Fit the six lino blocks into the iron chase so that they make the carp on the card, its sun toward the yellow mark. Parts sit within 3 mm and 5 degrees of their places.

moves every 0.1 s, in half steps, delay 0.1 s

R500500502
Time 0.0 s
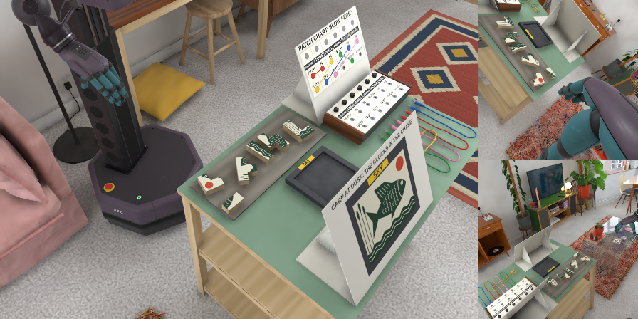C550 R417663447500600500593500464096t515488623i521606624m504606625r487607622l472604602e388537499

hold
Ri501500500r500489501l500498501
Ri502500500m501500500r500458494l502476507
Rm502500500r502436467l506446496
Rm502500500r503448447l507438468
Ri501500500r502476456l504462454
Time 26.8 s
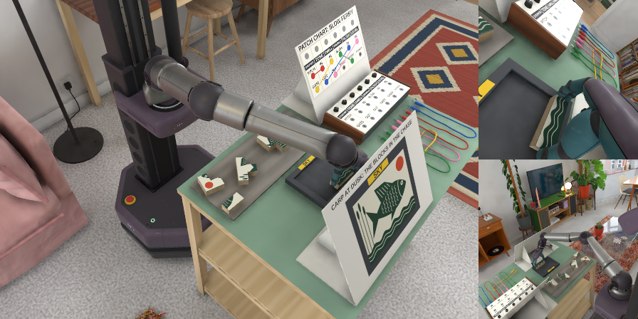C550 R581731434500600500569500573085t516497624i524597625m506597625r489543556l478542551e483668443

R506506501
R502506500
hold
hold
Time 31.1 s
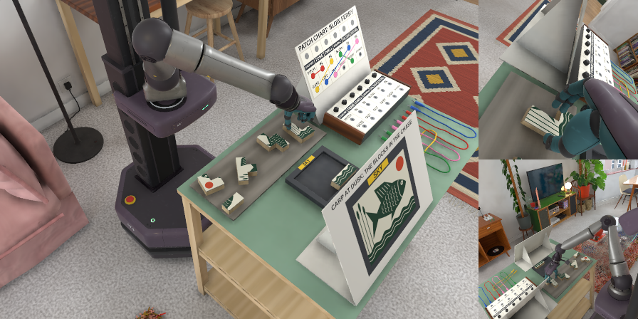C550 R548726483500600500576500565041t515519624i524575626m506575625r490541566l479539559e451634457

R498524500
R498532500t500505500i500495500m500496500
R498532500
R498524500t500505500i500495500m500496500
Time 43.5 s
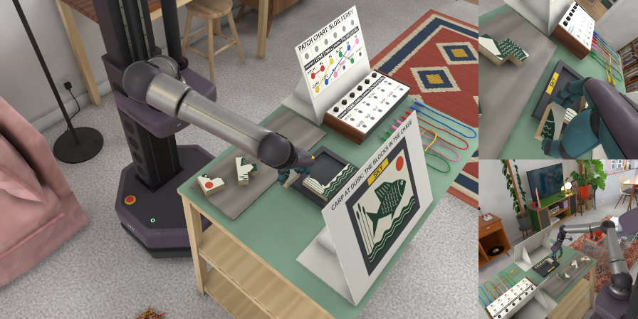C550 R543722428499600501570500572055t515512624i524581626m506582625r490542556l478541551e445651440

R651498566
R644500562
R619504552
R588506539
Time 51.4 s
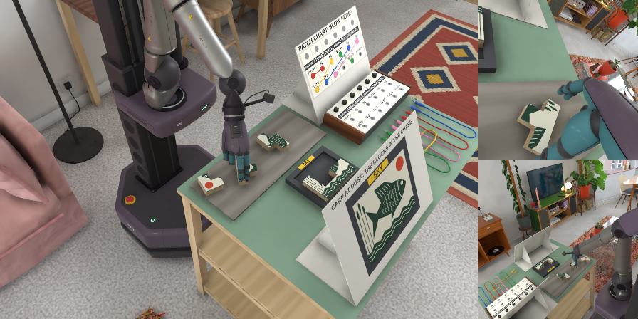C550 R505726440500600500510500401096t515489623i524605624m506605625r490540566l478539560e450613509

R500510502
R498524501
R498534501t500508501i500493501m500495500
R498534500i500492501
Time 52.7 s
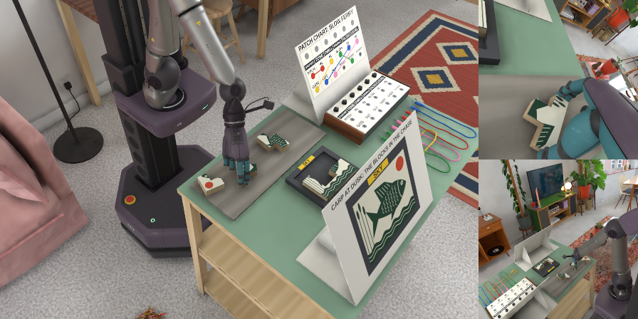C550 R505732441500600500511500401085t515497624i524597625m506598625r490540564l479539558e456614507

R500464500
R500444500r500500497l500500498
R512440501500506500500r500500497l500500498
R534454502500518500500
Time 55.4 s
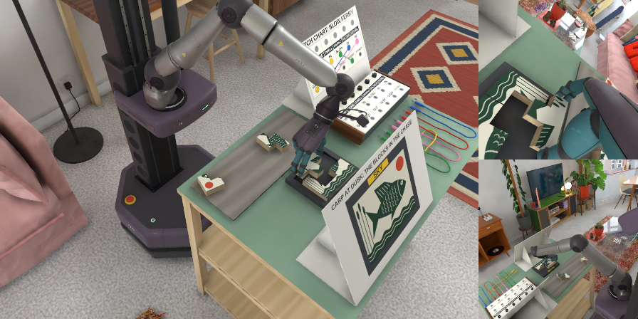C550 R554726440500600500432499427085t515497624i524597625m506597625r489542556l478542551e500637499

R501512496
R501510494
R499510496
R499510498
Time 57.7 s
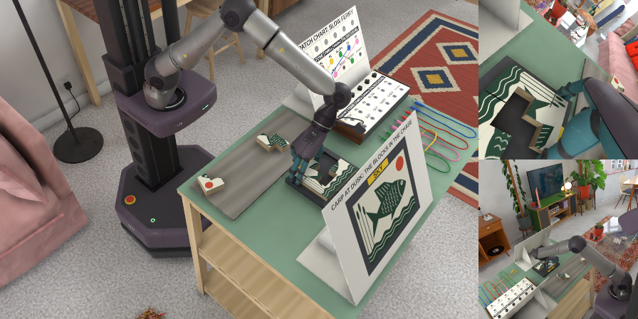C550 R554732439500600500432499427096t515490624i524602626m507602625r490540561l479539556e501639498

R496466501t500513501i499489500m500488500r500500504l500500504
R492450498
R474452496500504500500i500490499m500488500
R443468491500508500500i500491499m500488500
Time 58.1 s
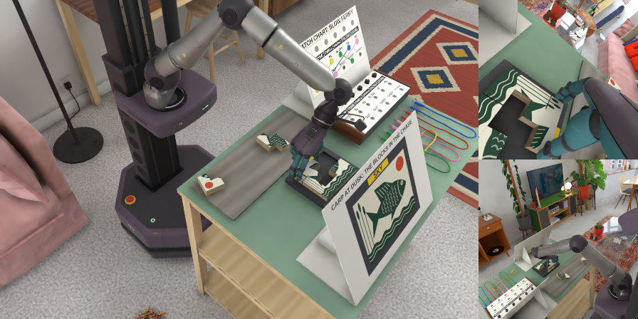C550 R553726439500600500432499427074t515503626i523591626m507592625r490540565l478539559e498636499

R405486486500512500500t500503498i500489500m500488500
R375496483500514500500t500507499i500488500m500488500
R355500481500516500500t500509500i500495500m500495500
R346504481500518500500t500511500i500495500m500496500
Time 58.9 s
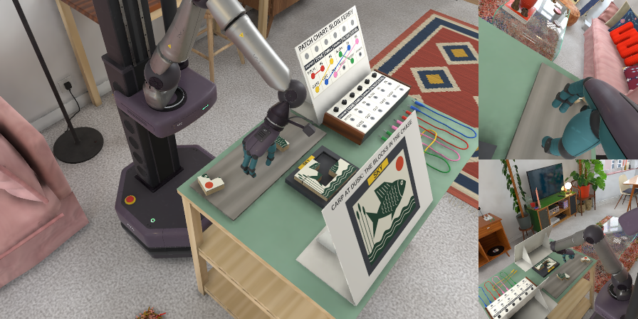C550 R511724434500600499420500440044t515515624i524574625m507574625r490540565l479539559e476621501

R349504479502518500500t500503500i500501500m500501500r500500501l500500501
R355502481500518500500t500505500i500498500m500499500
R378502486500514500500t499500500i500501500m500501500
R414502490500510500500t500499500
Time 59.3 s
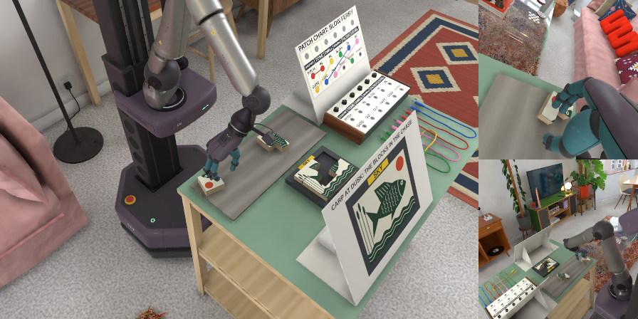C550 R489725431500600500415500447040t515519624i524574625m507574625r490541566l479539560e468618502

R450500495
R478500499
hold
hold
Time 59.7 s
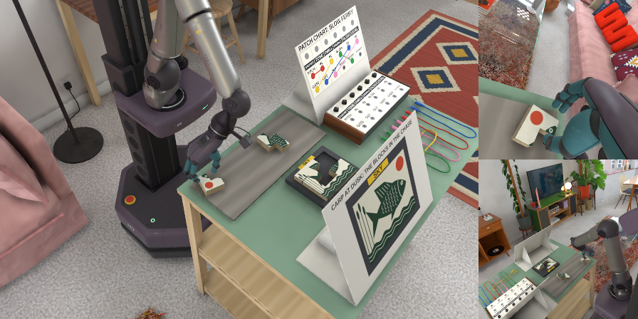C550 R478725429501600500413501451041t515518624i524575625m507575625r490540566l479539560e464617502

hold
R498504500
R498512500
R498524500500502500500e514506485
R498534501t500505500i500496500m500495500
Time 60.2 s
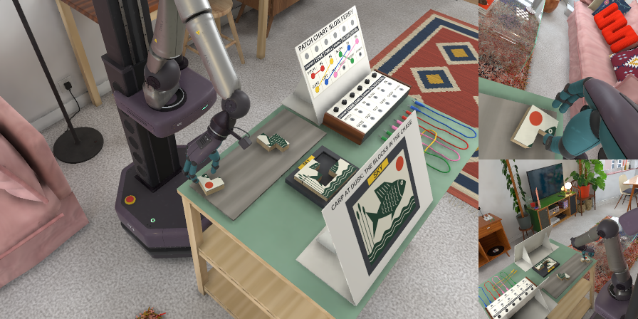C550 R478727429500600500413500451042t515518624i524575625m507575625r490540566l479539560e465617501

R498532501
R498526501t500505500i500496500m500495500
Rt500504500i500496500m500495500
Rt500504500i500496500m500495500
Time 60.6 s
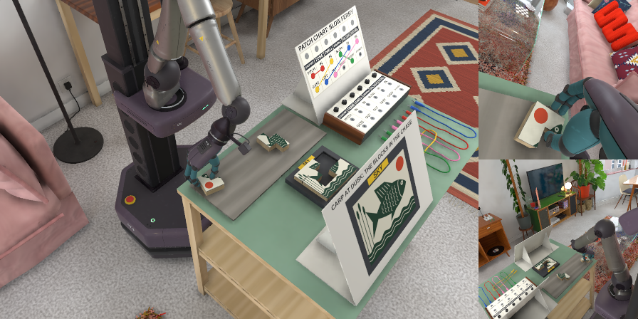C550 R478732429500600500412500452033t515523624i524571625m507570625r490540566l479539560e468618499

Rt500504500i500496500m500495500
Rt500499500i500496500m499500500
R500500500t500499500i500496500
Rt500504499i500499500m500498499
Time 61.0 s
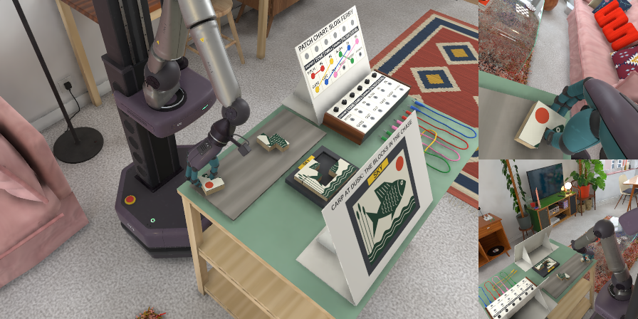C550 R478732429500600500412500452028t515523625i524566625m506567626r490540566l479539560e468618499

R500494500t501511498i500499499m500495498r500500499l500500499
R498482501t501515497i499497499m500493498r500500497l501500497
R498462501t501514497i499495499m500493498
R498442501r500500497
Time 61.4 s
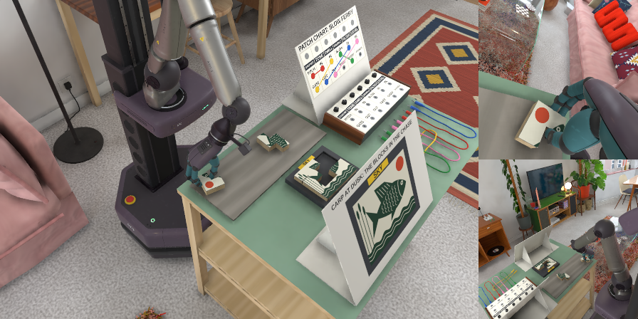C550 R478730430500600500412500452025t516527624i523567625m506566625r490540563l479539557e466618500

R504440501500494500500i499494498r500500497l501500498
R514456503500484500500l500500498
R531478507500466500500r500500497l500500498
R550492514500446500500l500500498
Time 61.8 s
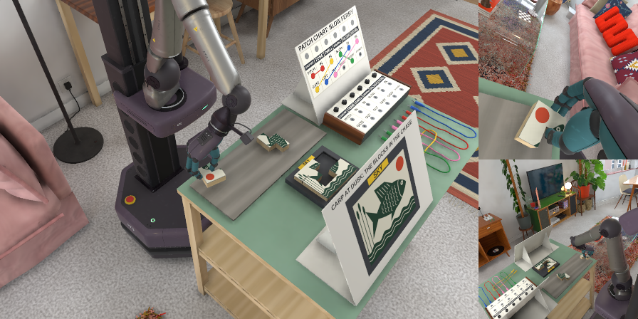C550 R480722430500600500417500445025t516526624i523566625m506566625r490540560l479539555e460616504

R568496518498430500500r500501497l500501498
R577498522498420500500
R583498523498414500500i500495499r500501498l500501498
R583498521500412498500
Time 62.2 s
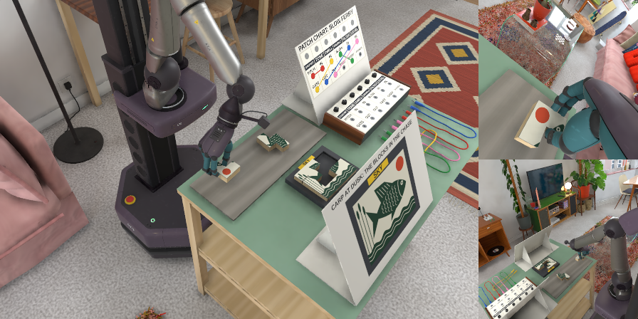C550 R491722432500600500443500418025t516526624i523566625m506566625r490541558l479540553e457615506

R583500521500410498500
R583498521500412498500r499501499l500501499
R583500521500412498500
R583498521500412498500
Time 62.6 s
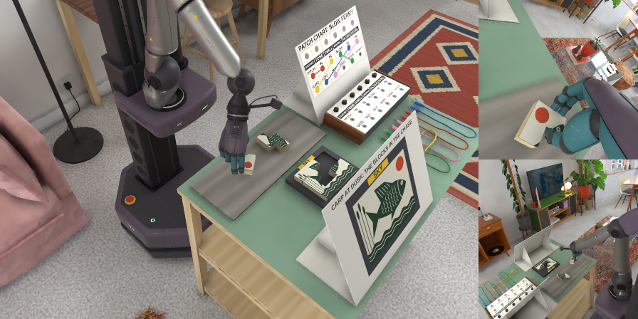C550 R507722436500600500497500400025t516526624i524567625m507566625r490542556l478541551e452614508

R583498521500410498500
R585498522501410496500
R582498519501414496500
R578498516501420496500
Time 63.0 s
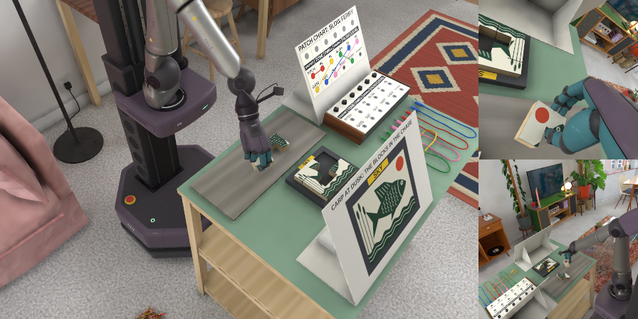C550 R520722440500600501542501409025t516526624i524567625m507566625r490542556l478542551e452614507

R573498515499424498500
R571498514500426498500
R571498514501426496500
R574498515503422497500
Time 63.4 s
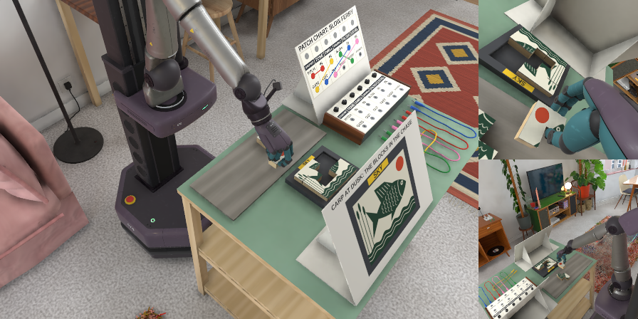C550 R534722443499600501581502441025t516526624i524567625m507566625r490542556l478542551e453615495

R580496518503418497500
R584494519503414497500
R586494520503412497500
R586494520505412497500e512580359
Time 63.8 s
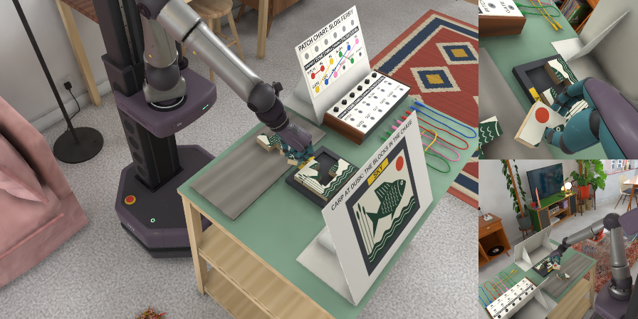C550 R548722446499600501599502486025t516526624i524567625m507566625r490542556l478542551e452622475

R586496520505412497500e531590368
R584496519504412499500e550598382
R584498519502412499500e572602404
R579500520502416499500
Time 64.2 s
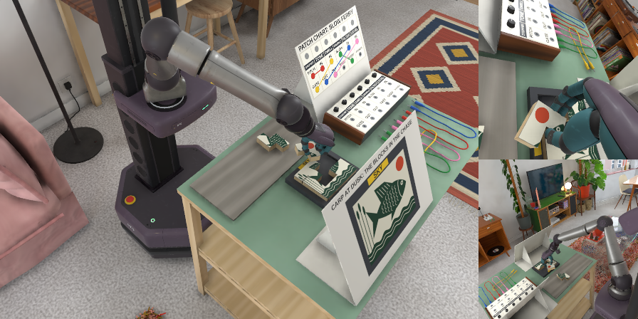C550 R561722449498600502595501531025t516526624i524567625m507566625r490542556l478542551e456633459

R574500519502422499500
R558504515502438500500
R540508511500456500500m499492497r500501499
R523510507500476500500
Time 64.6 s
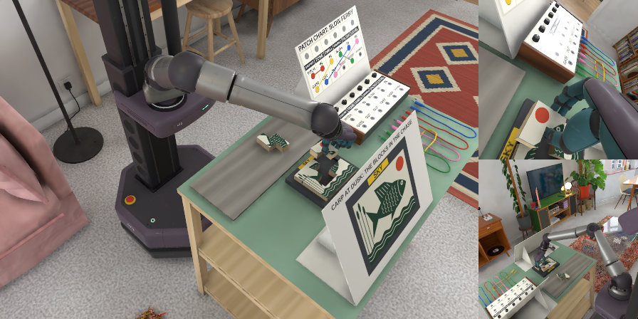C550 R573722452497600502573501568025t516526624i524567625m507566625r490542556l478542551e471650448

R509508504
R501506502
hold
hold
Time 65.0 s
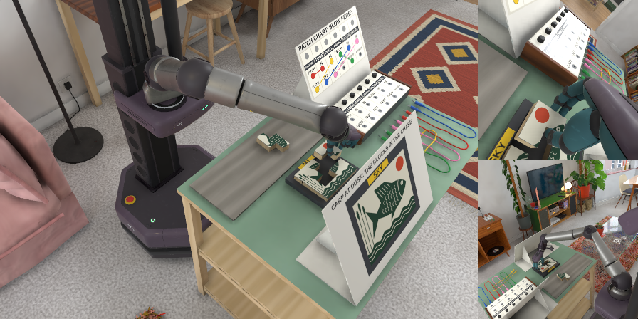C550 R575724453497600502568501574025t516526624i524567625m506566625r490543556l478542551e476654447

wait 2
R498502500500498500500
R497506497500496498500
R497510497
R497510497
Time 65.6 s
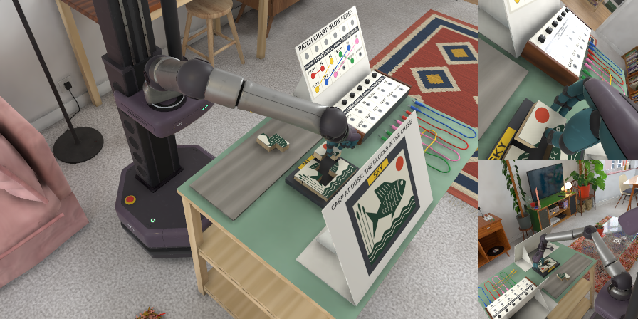C550 R575725452497600502567500574025t516526624i524567625m506566625r490543556l478542551e476655447

R499510498
R499510496
R499510494
R497510493
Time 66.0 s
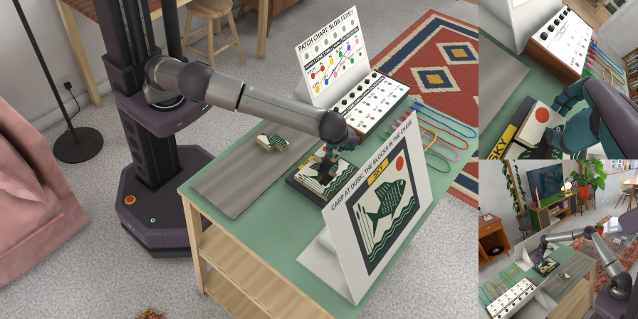C550 R575727452498600502567500575025t516526624i524567625m506566625r490543556l478542551e476656446

R497510495
R497510497
R498512500
R498512501
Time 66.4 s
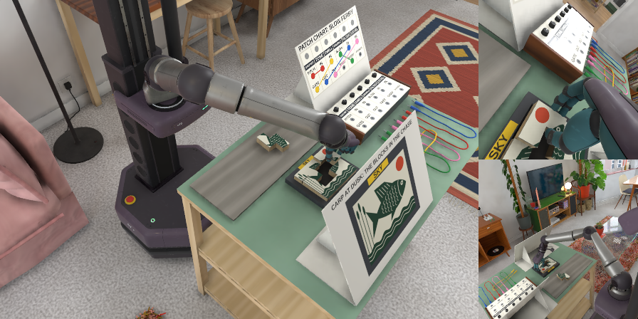C550 R575729451498600502567500575025t516526624i524567625m506566625r490543556l478542551e477657446

R499510504
R499508506
R499506506
R497506503
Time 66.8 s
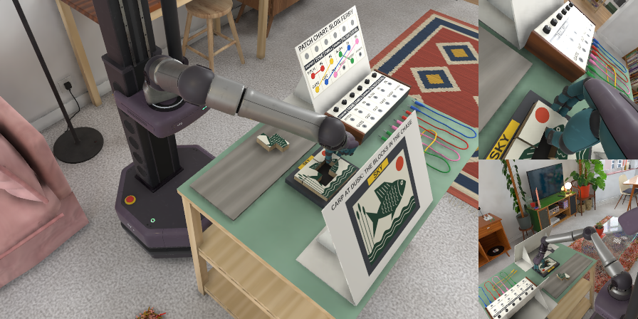C550 R575731451498600502567500575025t516526624i524566625m506566625r490543556l478542551e477658445

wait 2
R500502502t500512497m500494498
Rt500506499i500498500m500497499
Rt500499500i500501500m500501500
Rt500498500i500503500m500503500
Rt500496500i500505500m500505500
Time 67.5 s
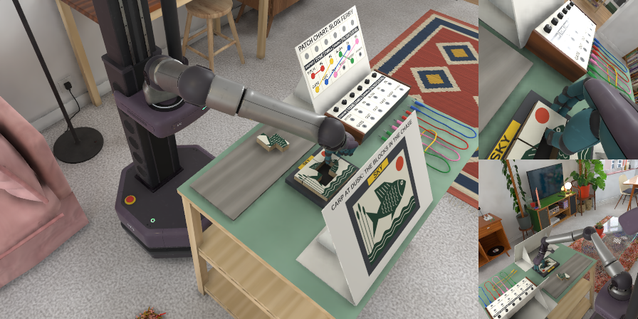C550 R575732452498600502567500575027t515524625i524567625m506566625r490543556l478542551e477658445

Ri500504500
Ri500502500
hold
hold
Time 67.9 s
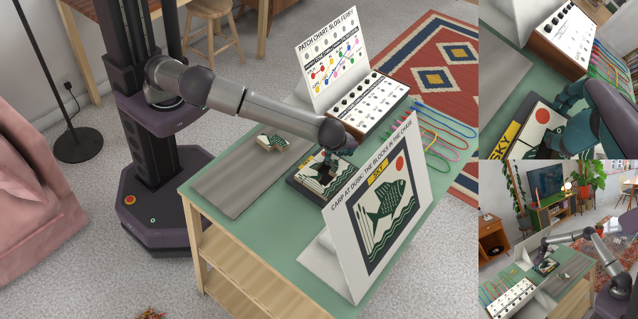C550 R575732452498600502567500575035t515521625i524571625m506570625r490543556l478542551e477658445

R498490500
R498480500
R496464501t500488500i500513500m500513500r500500503l501498502
R493450503500504500500t500482500i500519500m500519500r500499503l501498506
R484454507500516500500m500517500r500498507l500499504
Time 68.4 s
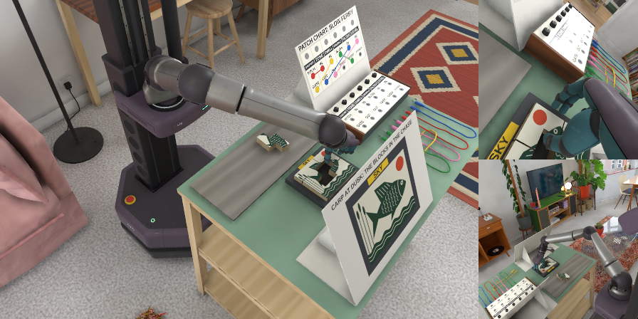C550 R575727452498600502567500574055t515512625i524582625m506581625r490542558l479540553e476656446

R473470512498534500500r500499503l500499503
R454488520498552500500r500500502l500500502
R441496525498568500500r500500502
R432500529499578498500l501500502
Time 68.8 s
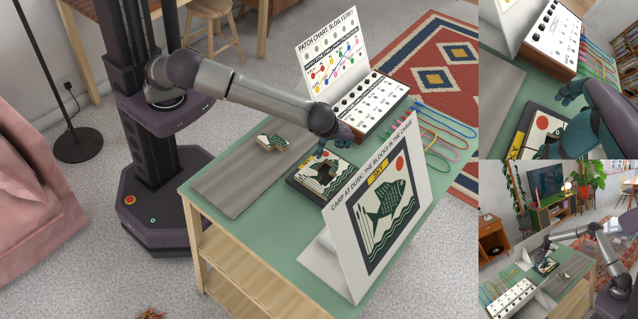C550 R569724454498600502584501555072t515503625i524590625m506590625r490541562l478539557e466644451

R428502528499582498500r500500502
R427504530499582498500r500500502l500500502
R429504531500582500500r500500502l500500502
R429504531500584502500
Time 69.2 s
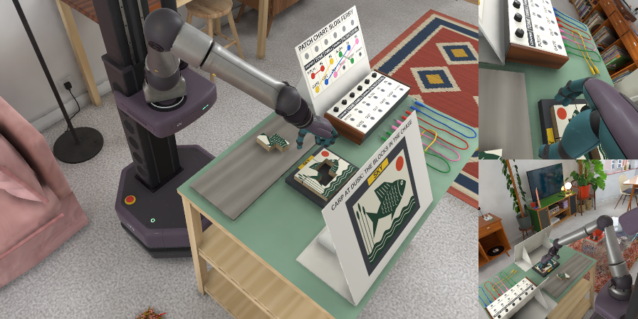C550 R557724460500600502600500510072t515503625i524590625m506590625r490541565l478539559e456626469

R430504529498584501500r500499501
R434500528498578500500
R443498524498568500500e498464635
R450496521498560500500e494478607
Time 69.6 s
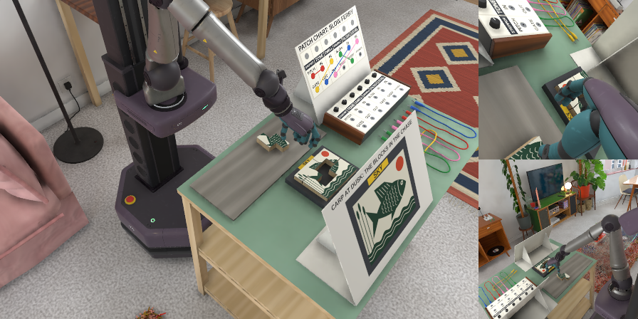C550 R547725464499600501595501469072t515503625i524590625m506590625r490540566l478539560e457618489

R453498518498554500500e492486586
R454498520498554500500e487490573
R455498518498554500500
R464498514498546500500
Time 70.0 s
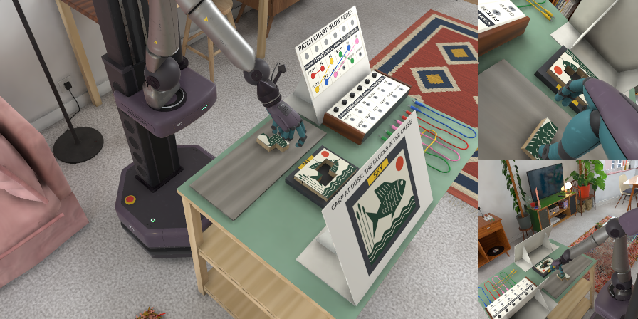C550 R539725468500600501578500437072t515503625i524590625m506590625r490540566l478539560e455614508

R473498508498534500500
R485498505
R491500502
hold
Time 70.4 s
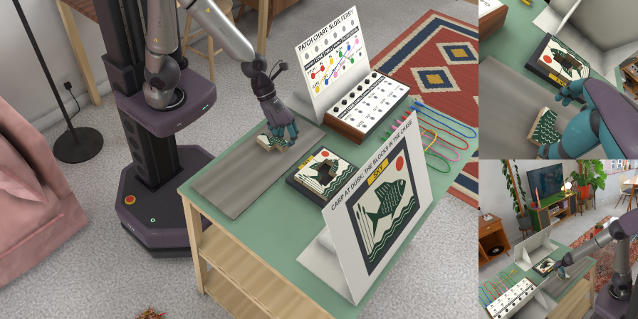C550 R535725469500600500568499426072t515503625i524590625m506590625r490540566l478539560e453614510

hold
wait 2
R498504501502502500500
R498510501
R498524501
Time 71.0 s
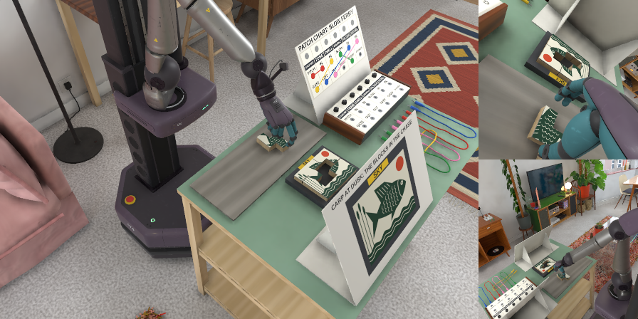C550 R535726469500600500567500426072t515503625i524590625m506590625r490540566l478539560e453614511

R498534501t500504500i500494500m500495500
R498534501
R498526500t500504500i500494500m500495500
Rt500504500i500494500m500495500
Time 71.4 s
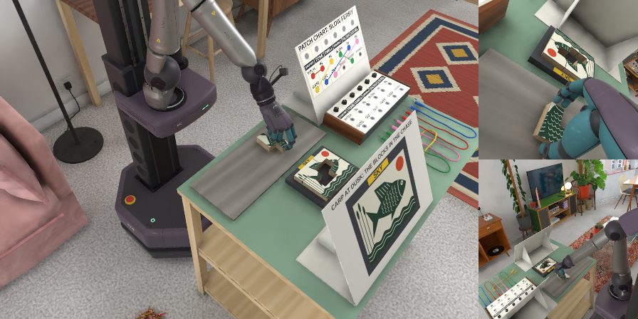C550 R535731470500600500567501426063t515506625i524584625m506585625r490540566l478539560e459615510

Rt500504500m500495500
Rt500504500i500495500m500495500
Rt500499500i500500501m500495500
Rt500502500i500499500m500499500
Rt500508500i500497500m500498500r500500499l501500498
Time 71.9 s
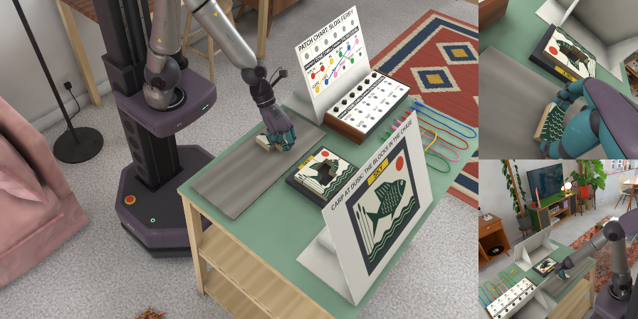C550 R535732469500600500567500426058t515508625i524580626m506580625r490540566l478539560e459615511

Rt500514499i499494499m500496499r500500497l501500497
Rt500514499i499494499m500495499
Rt501514498i499492499m500493498r500500497l501500497
Rt501514499r500500497
Rl501500498
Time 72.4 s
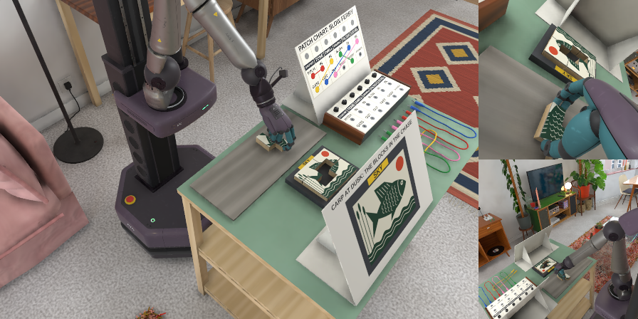C550 R535732470500600500567500426055t515510624i523580625m506580625r490540562l479539556e459615511

Rr500500497l500500498
hold
Rr500501497l500500498
hold
R497494497l500501498
R497482497
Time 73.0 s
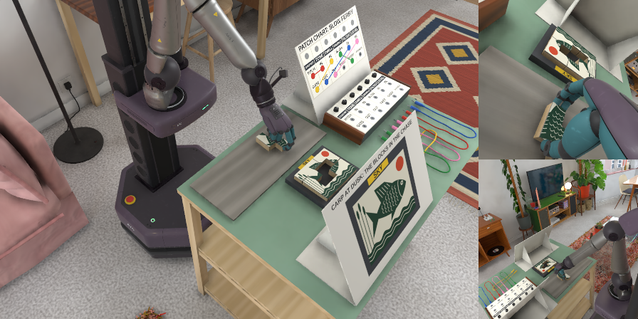C550 R535732469500600500567500426055t515510624i523580625m506580625r490540558l479539553e459615511

R498464500r500501499
R498442500
R503440497500492500500l500501499
R513454489500480500500r499501499
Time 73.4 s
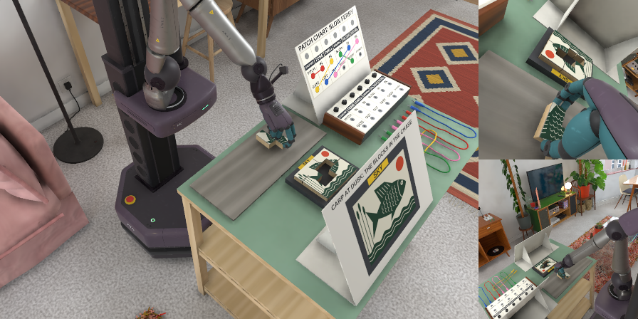C550 R535726469500600500567500426055t515510624i523579625m506580625r490541557l479540552e453614510

R523476481500466502500
R531490474500454502500
R533496471498448501500
R534498467498446500500
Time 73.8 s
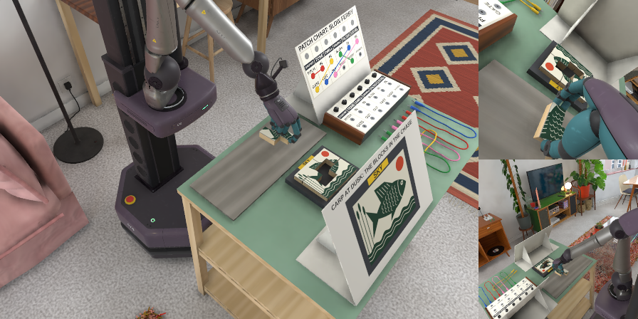C550 R539722466498600500580501440055t515510624i523579625m506580625r490542556l478541551e453614507

R536498467498446500500
R536498467498444500500
R541498466498440500500e498524385
R546496461499430498500e495538361
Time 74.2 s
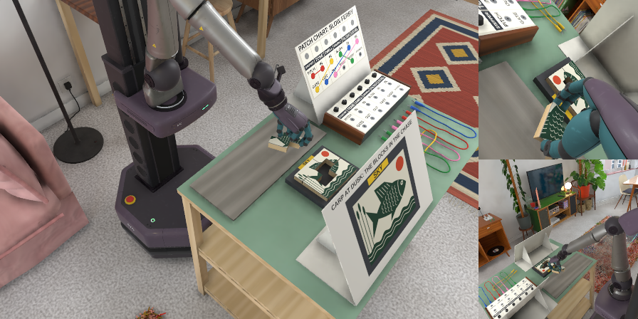C550 R545722461498600499593502464055t515510624i523579625m506580625r490542556l478541551e455616497

R551496456500424498500
R554494453501418496500
R554496451499418498500
R554496451499418498500
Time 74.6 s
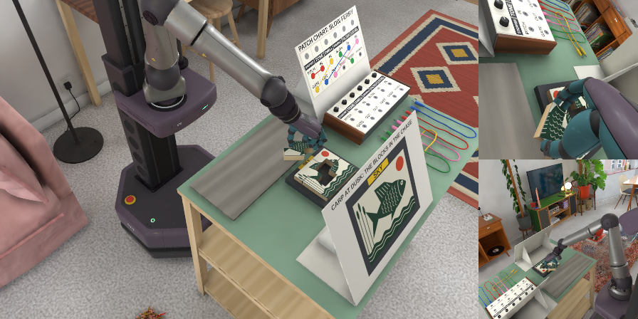C550 R555722454499600498599501512055t515510624i523579625m506580625r490542556l478541551e455627468

R554498453499418498500
R552500454499420498500
R544504459499430498500
R534512469498446500500
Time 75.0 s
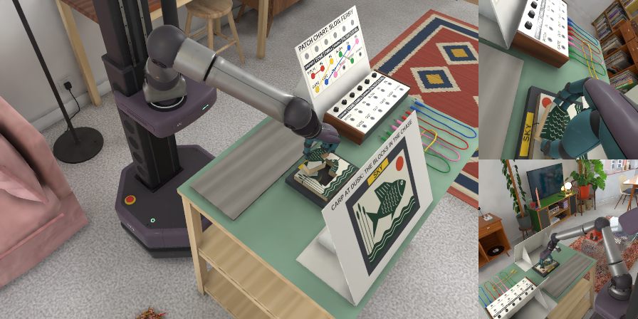C550 R563721446501600497586501552055t515510624i523579625m506580625r490542556l478541551e461639454

R521516482500466500500
R510516492500482500500
R502510499
R500504500
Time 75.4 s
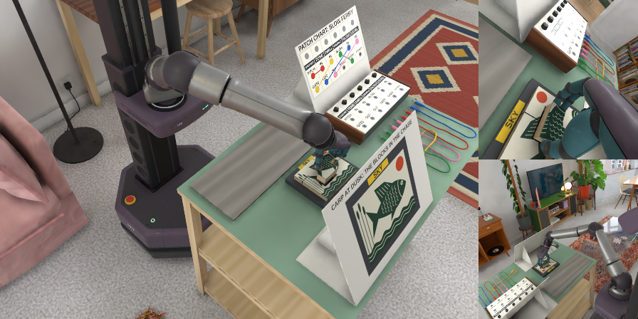C550 R568724442502600497570501572055t515510624i523579625m506580625r490542556l478541551e469650447

hold
hold
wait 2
R500500500503502503500
R500502500505502505500
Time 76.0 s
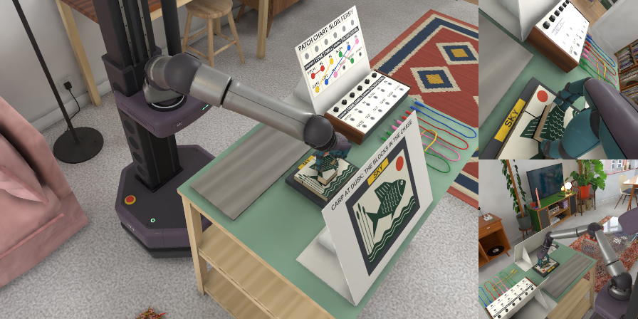C550 R568725442502600497569501572055t515510624i523579625m506580625r490542556l478541551e469650447

R500504500
R500504500
R498504501
R498504501
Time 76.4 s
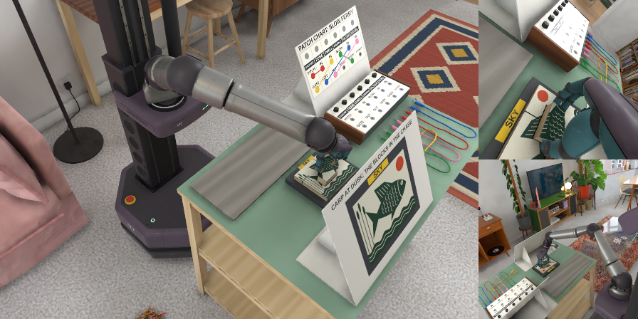C550 R568725442500600499570501571055t515510624i523579625m506580625r490542556l478541551e470651447

R498506501
R498506500
hold
hold
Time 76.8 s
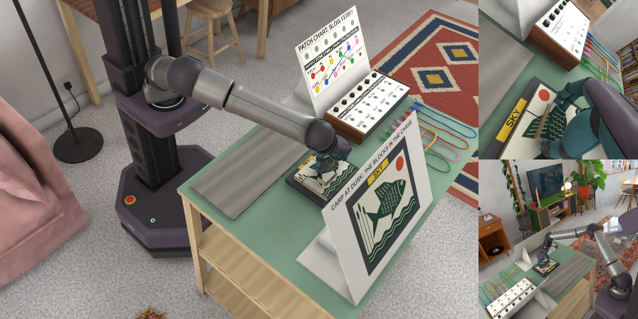C550 R568727442500600499570501571055t515510624i523579625m506580625r490542556l478541551e470652446

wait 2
R500500502
R500504502
R498506501
R498506500
